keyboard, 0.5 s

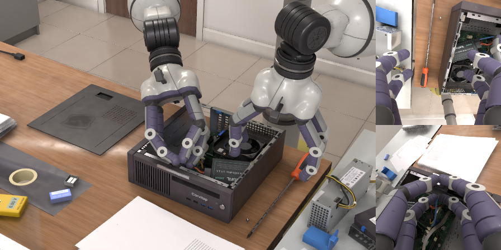R 4 831 1119, 18 61 -78, -96 29 1, 0, tips 29 -9 235, 29 10 236, -29 13 236, -29 -13 237. L 221 802 1105, -6 99 9, -91 -9 40, 146, tips 30 86 235, 29 -86 234, -29 -86 235, -29 86 234. Camera 930, 1 55 84, 100 -2 0

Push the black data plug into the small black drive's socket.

R> r2 s2
